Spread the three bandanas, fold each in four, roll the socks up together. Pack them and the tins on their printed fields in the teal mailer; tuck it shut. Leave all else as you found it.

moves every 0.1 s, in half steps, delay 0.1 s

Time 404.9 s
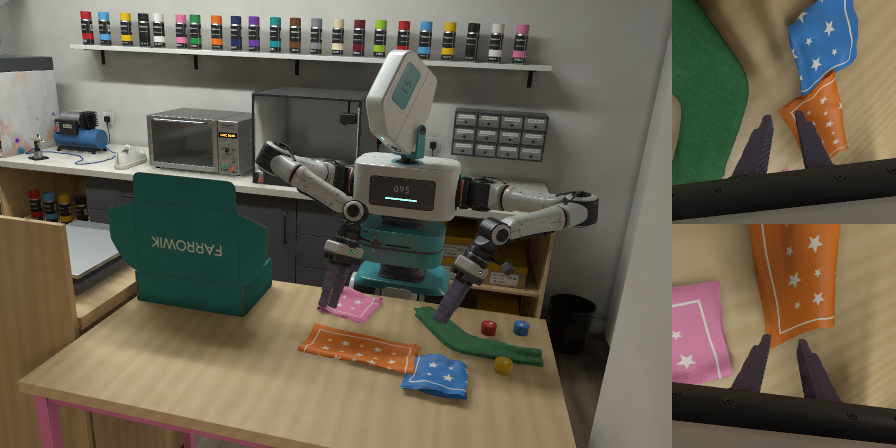C518 R503670583475592470442461428038e460581640 L576667561455587482444457429032e674601606

R522494476501526482500 L551488494495520476500e505484506
R522494476501526482504 L552486495495520476505
R519492475501526482500 L551486494493520478500
R519492475501526482504 L551486494494520479500
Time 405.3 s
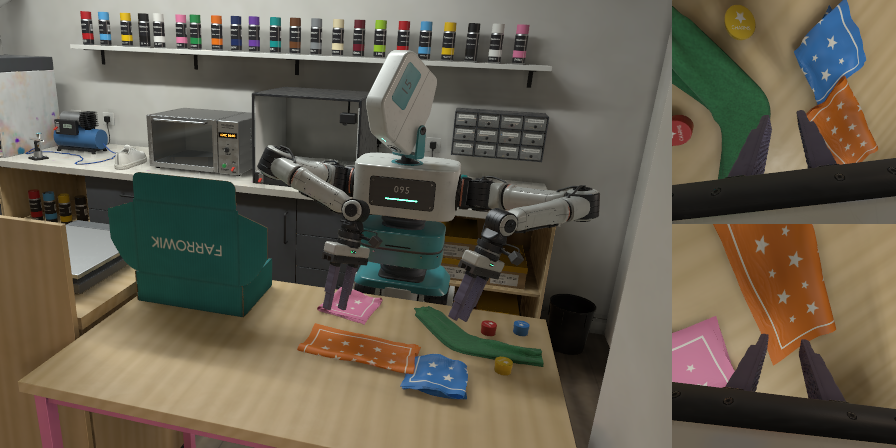C518 R508668577483596476424472441045e461583638 L587664560468593484427465441037e675598607

R521494474502526483500 L551488494494520479500
R521496474502526483500 L551488494494522479503
R519498478502526486500 L548492494497522482500
R517502479503526488504 L544496494499524486500
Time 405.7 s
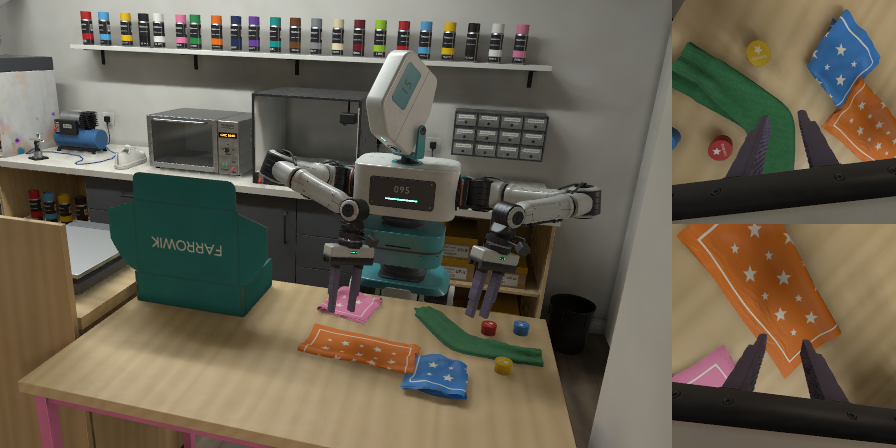C518 R512667572492598480411484458049e463586635 L599661559479597484414474456040e676597609

R517506479504528492500 L544500494500526487500
R517510479505530494500 L545502496501526489504
R517512479505530494500 L545504496504526489500
R515512481506530495504 L544506494504528489500
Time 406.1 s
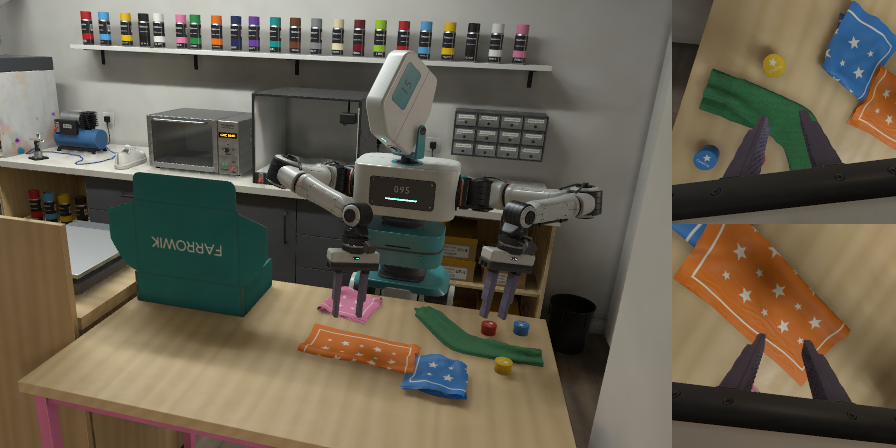C518 R516669567494599486403491478053e468588631 L609661558485598488405483474044e678597611

R515512481506532495500 L544506494503528490500
R515510481505532496500 L546506495503528490500e505496506
R515512481505530496500 L545506496504528489500
R515512481506530495503 L544504494504528489504
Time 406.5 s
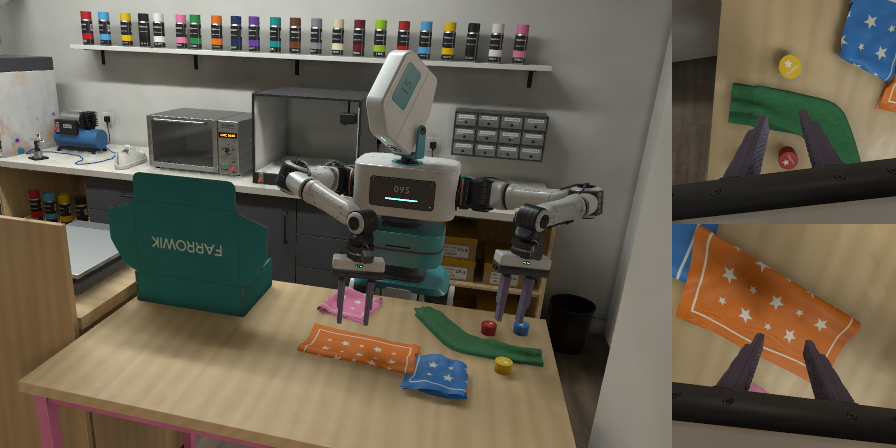C518 R520671563495600492400495502057e475591627 L619662557491599494401490495044e680597612

R517512479505530494500 L544506494504528492500
R517512482505530496500 L544504494504526492505
R515510483505528496500 L539504495503524490500
R512508483505524496500 L534504494504522492500
